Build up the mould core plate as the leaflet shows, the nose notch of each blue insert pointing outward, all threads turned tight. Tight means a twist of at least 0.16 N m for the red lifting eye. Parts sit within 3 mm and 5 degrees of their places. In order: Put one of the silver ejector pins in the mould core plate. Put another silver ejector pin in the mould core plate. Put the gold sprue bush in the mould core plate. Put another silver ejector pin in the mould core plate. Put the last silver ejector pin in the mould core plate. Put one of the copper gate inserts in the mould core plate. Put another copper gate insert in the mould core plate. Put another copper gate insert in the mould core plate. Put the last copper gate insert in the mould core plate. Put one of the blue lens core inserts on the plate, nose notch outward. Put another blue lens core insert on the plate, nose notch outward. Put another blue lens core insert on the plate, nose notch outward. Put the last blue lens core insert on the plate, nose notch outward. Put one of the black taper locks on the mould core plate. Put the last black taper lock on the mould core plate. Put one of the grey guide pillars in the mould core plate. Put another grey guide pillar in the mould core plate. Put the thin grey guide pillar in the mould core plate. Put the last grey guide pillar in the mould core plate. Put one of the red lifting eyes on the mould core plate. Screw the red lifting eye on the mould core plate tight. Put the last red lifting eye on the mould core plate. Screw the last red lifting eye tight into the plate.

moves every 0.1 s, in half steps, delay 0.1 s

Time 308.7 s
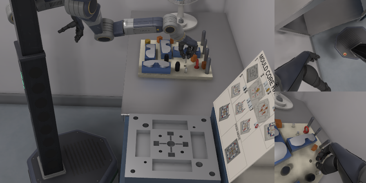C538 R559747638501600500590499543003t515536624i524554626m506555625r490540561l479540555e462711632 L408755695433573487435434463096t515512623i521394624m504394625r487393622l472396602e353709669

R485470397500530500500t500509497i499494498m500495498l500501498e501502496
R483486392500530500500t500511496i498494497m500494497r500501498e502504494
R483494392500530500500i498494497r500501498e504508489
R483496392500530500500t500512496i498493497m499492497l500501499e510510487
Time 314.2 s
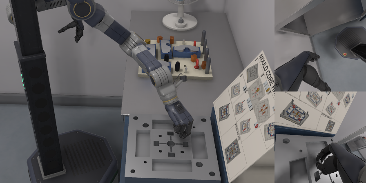C538 R543753511499600498569499427002t514536623i523552625m505554625r490543556l478542551e495710600 L408755695433573487435434463096t515512623i521394624m504394625r487393622l472396602e353709669

hold
R498500499t499509497i500496499m500494497
Rt500503499i500499500m500498499
Rt500499500i500501500m500501500
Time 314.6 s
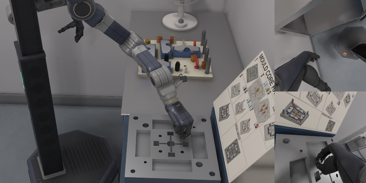C538 R544754511499600497569499427002t514536623i524552625m505554625r490543556l478542551e495710600 L408755695433573487435434463096t515512623i521394624m504394625r487393622l472396602e353709669

R497496501t500498500i500502500m500502500
R498482499t500497500i500504500m500503500
R499468502t500496500i500504500m500504500
R501458520500494500500t500491500i499513500m500511500r500498503l501498502e507488514
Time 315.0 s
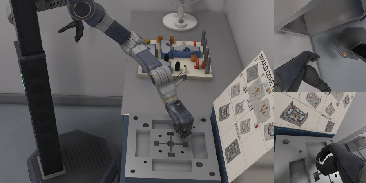C538 R544751511499600498569499427008t514533624i524555625m505557625r490543556l478542551e495710600 L408755695433573487435434463096t515512623i521394624m504394625r487393622l472396602e353709669

R503454542500486500500t501493501i500511500m501509500r500498506l501497503e500492526
R507464569500478500500t501496501r500499504l500498505e482502538
R510478592500472500500m501502500r500500503l500499504e466512547
R513490602502468501500r500500502e457516547
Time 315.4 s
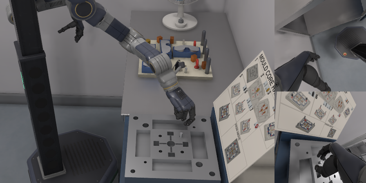C538 R545743523499600497577499437026t515526624i524567625m506567625r490541561l478539555e494709606 L408755695433573487435434463096t515512623i521394624m504394625r487393622l472396602e353709669

R512496604502466501500l501500502e453516542
R511500601502466501500r500500502l501500502e450514538
R511504601502468501500r500500502e452514534
R513504602502468501500r500500502l500500502e453512531
